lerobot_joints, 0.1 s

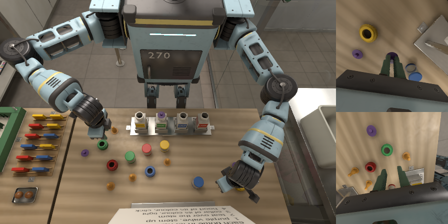R joints 99 61 -99 119 -95 82 -31, 383 -285 134, 0 0 -100, -100 0 0, 30. L joints 96 24 -109 59 98 -71 -120, 584 224 66, 0 1 -100, 43 -90 0, 11. Torso joints 512. Base. Camera 678 -50 863, -48 5 -88, 2 100 4
{"right_j1.pos": 98.5, "right_j2.pos": 60.7, "right_j3.pos": -99.3, "right_j4.pos": 118.8, "right_j5.pos": -94.8, "right_j6.pos": 81.7, "right_j7.pos": -31.3, "right_grip.pos": 27, "left_j1.pos": 95.9, "left_j2.pos": 24.0, "left_j3.pos": -109.1, "left_j4.pos": 58.9, "left_j5.pos": 98.0, "left_j6.pos": -71.3, "left_j7.pos": -120.5, "left_grip.pos": 10, "t1.pos": 512.3, "forward.pos": 0.0, "left.pos": 0.0, "turn_left.pos": 0.0}

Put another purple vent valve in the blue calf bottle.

{"right_j1.pos": 96.8, "right_j2.pos": 64.6, "right_j3.pos": -100.1, "right_j4.pos": 113.1, "right_j5.pos": -95.5, "right_j6.pos": 79.7, "right_j7.pos": -40.7, "right_grip.pos": 27, "left_j1.pos": 100.7, "left_j2.pos": 28.0, "left_j3.pos": -111.0, "left_j4.pos": 73.5, "left_j5.pos": 97.4, "left_j6.pos": -71.8, "left_j7.pos": -102.3, "left_grip.pos": 8, "t1.pos": 513.4, "forward.pos": 0.0, "left.pos": 0.0, "turn_left.pos": 0.0}
